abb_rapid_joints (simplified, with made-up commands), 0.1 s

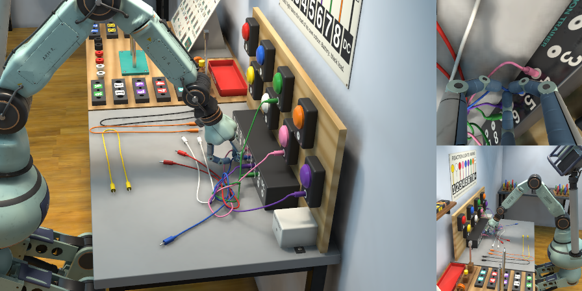R joints 3 23 108 14 9 -16, 570 -26 33, 47 0 -88, 88 1 47, 12, tips 0 -23 133, 9 2 135, -9 1 135. Torso joints 105. Base. Camera 202 -1495 988, 18 84 -52, 98 -19 4
MoveAbsJ [3.2,23.2,107.8,13.6,9.0,-16.5], v10, fine, tool0;
g_MoveTo 11.6;
Set_thumb [0.0,-22.6,132.8];
Set_index [9.4,1.7,135.1];
Set_middle [-9.2,1.2,134.8];
Set_torso [104.6];
Set_base [0.0,0.0,0.0];

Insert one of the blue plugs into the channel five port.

MoveAbsJ [3.2,22.9,107.9,13.5,9.1,-16.4], v30, fine, tool0;
g_MoveTo 37.7;
Set_thumb [0.0,-22.6,132.9];
Set_index [25.4,16.7,129.1];
Set_middle [-26.2,16.2,128.8];
Set_base [-0.1,0.0,0.0];
